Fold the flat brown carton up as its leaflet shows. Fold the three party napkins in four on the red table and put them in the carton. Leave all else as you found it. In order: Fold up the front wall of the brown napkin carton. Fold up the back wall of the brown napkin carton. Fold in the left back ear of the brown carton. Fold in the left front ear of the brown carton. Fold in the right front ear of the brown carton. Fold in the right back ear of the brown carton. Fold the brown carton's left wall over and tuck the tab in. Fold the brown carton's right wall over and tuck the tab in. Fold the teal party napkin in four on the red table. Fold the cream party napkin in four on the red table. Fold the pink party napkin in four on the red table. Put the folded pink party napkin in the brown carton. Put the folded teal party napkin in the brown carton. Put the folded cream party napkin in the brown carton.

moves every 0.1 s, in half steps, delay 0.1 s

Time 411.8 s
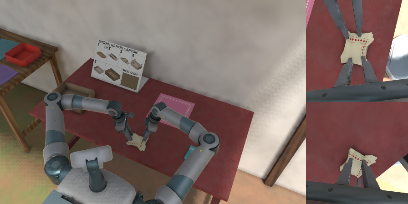C545 R494830502468595498503498400028e573764441 L474831501532595500500500400027e368767510

R499502508501468503500 L503500486500466500500
R497500509499468502500 L503500486500466500500
R496500507499468502500 L506500487501468498500
R494502506499468502500 L506502487501468498500
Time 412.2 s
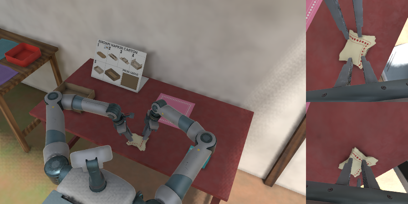C545 R493830503468594491521498402028e570766443 L474830499532595506519500402027e369766511

R494502504501468503500 L506502489501468498500
R493502502501468503500 L508502490501466498500
R495502503499468502500 L507502492501466498500
R493504502499466502500 L509502492501466498500
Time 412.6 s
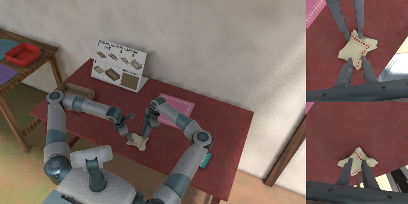C545 R492830504469594486538499408028e566768446 L475830498531594512538500407027e372766512

R493504502500468500500 L508504494500468500500
R493504502500468500500 L509504492500468500500
R493504502500468500500 L511506493500468500500e538492506
R492504504499468502500 L509506492502466501500e540492507
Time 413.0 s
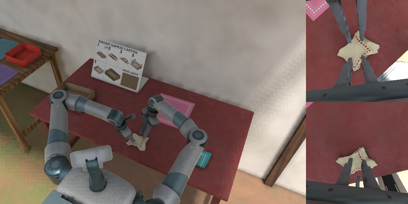C545 R491830505471594480555499416028e560769450 L476831497529594518554500416027e377765513

R491506503499468502500 L511506491502466501500e542490508
R491506503499468502500 L509504490502466501500
R491506503500468500500 L511506491501468498500
R493506502500466500500 L509506492501468498500
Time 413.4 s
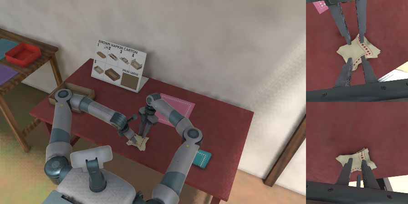C545 R490831506475593474569499428028e554770453 L478831496524594524569500428027e384764514

R493508502500468500500 L509508492501468498500
R493510502500468500500 L508508494502466501500
R492510499500468500500 L509510492502466501500
R492512499500468500500 L510512495502466501500
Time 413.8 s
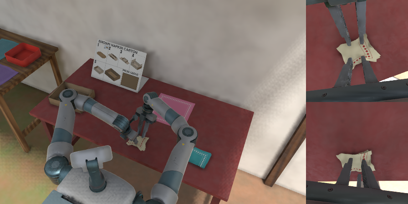C545 R488832507480593470581499442028e548771455 L479832496520594528581500442027e391764514

R491514497500468500500 L509514497500468500500
R493514496500472500500 L509514499500474500500
R495512496502480501500 L506514500500480500500
R499508496502488501500 L504510499500488500500
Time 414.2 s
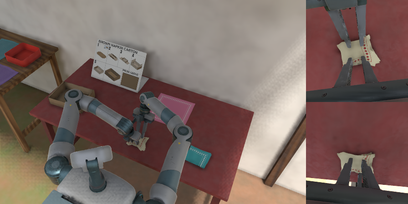C545 R487834507485593467590499456028e544772457 L481834496515594531590500456027e397766515

hold
hold
hold
R501506498 L503504499
R500510500 L503508499502500501500
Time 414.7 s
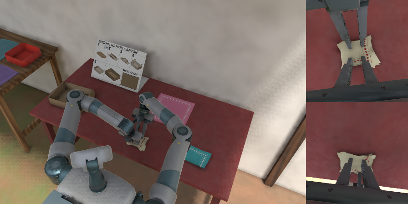C545 R487835506485593467591499458028e544772457 L481835496514594532591500458027e397766515

R500512500 L504512499
R499512502 L504512499503500499500
R500510500502498501500
hold
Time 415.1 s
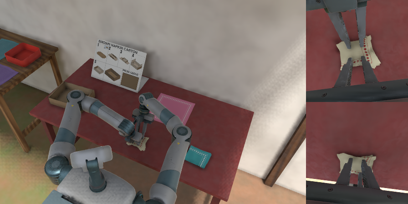C545 R487836507485593467591499458028e543773458 L481837496515593532591500458027e398767515

hold
L501502498
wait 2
R501504496 L501506498
R501512496 L501512498
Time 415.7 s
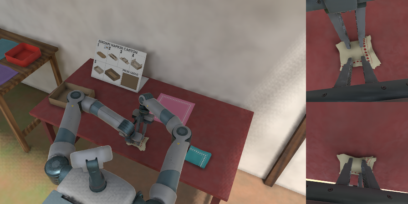C545 R487837507485593467591500458028e543773458 L481837496515593533591500458027e398768515

R499518496 L500518500
R499520496 L502520501
R498522493 L503522503
R498526493 L503524503
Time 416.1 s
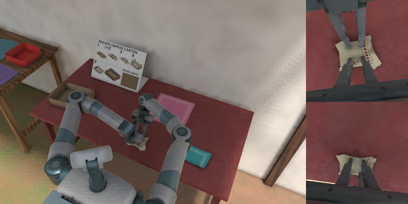C545 R487838507485593468591500458028e543774458 L481838496515593533591500458027e398769515

R498526493
R498528493 L503526505
hold
hold
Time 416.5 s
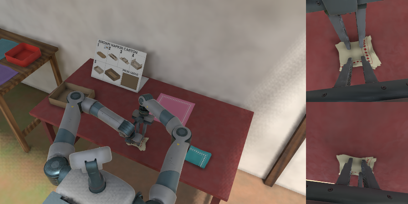C545 R487838507486594469591500458028e543774458 L482838496515593533591500458027e398769515

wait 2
R500528494 L501526503
R501530496 L500526500
R502530501 L499526497
L497528495
R503532503 L496528492
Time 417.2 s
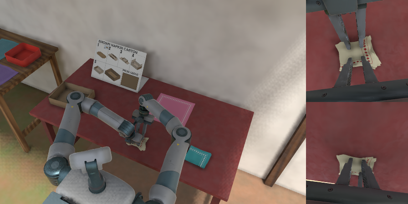C545 R487838507485594468591500459028e543775458 L481838496515593534591500458027e398769515

R504532506 L497530491
R506534508 L496532488
R507534511 L494534485
R508536513 L494534485
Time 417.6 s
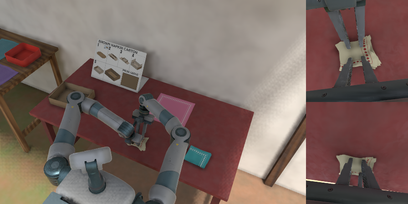C545 R487838507485593467591500459028e541775458 L481838496516592535591500458027e399770515

R508536513 L492536485
R510536514 L492538485
R510538514503502499500 L491538482
hold
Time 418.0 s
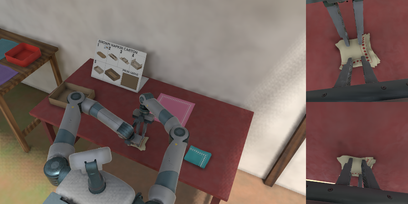C545 R487838508485593466591500459027e540775459 L481838495516592536591500458027e399770515

R510538509 L492540487
hold
R508536509
hold
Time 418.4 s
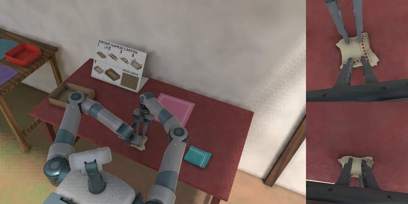C545 R487838509484593466591500459027e539775459 L481838494517592536591500458027e399770515

L493538489
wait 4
R507532504 L494536492
R505528504 L494532494
R506526502 L496530494
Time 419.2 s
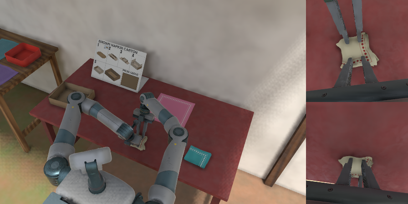C545 R487838509484593466591500458027e539775459 L481838494516592536591500458027e399770515

R504522499 L497528497
R503522497 L498526499
R502520494 L499524502
R500518494 L499522502
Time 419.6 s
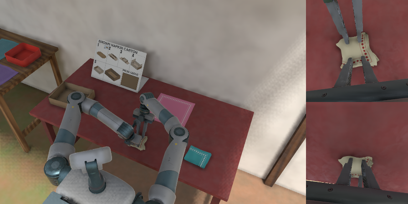C545 R487838509485593467591500458027e541775458 L481838494516593534591500458027e399769515

L499520502
R502518494
hold
hold
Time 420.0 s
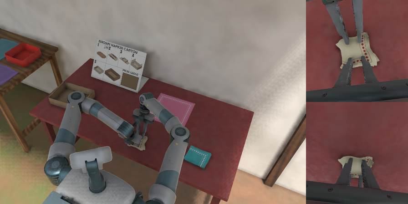C545 R487838509485593468591500458027e541774458 L481838494515593533591500458027e399769515

R502502494 L497502501
R501486496 L497486501
R504472495497508501500 L499472502500508500500
R504460495497516501500 L501460498501516498500
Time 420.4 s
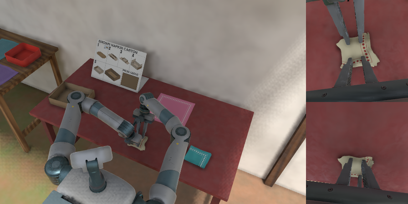C545 R488836509485593467591500458028e542773458 L481837495515593532590500457027e398768515

R508462490499524502500 L497460495503524499500
R509470490499528502523 L496470499503528499523
R513482492497530501500 L495480503503528499500
R511490491497530501500 L497490503500528500500
